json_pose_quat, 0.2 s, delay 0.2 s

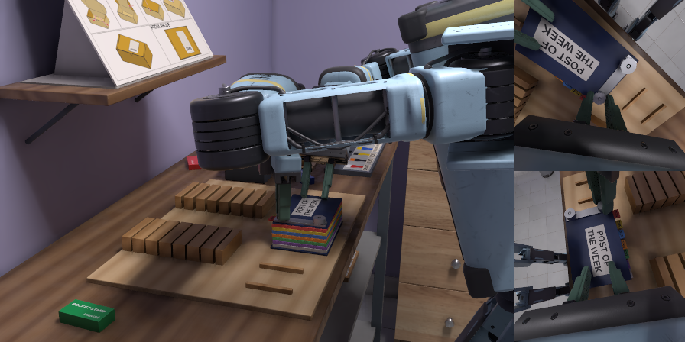R 337 -68 929, -1 58 -82, 100 1 0, 32. L 368 62 935, 0 0 -100, -44 90 0, 22. Base. Camera 73 1080 1357, 31 -90 -31, -95 -32 0
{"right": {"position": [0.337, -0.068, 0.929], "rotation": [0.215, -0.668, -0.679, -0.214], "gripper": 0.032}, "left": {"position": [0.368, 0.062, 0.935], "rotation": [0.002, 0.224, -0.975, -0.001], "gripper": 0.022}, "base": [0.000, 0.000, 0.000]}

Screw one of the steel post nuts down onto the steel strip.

{"right": {"position": [0.337, -0.069, 0.927], "rotation": [0.213, -0.669, -0.679, -0.213]}, "left": {"position": [0.367, 0.062, 0.936], "rotation": [0.001, -0.217, -0.976, 0.000], "gripper": 0.013}}
